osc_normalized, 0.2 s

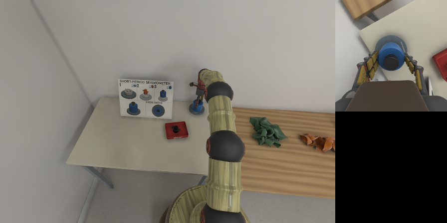R 777 -290 80, 0 0 -100, -74 67 0, 79. Base. Camera 57 166 943, 62 -17 -76, -27 -96 0

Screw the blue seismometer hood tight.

[-0.002, 0.000, -0.001, 0.002, -0.001, -0.206, -0.38, 0.000, 0.000, 0.000]
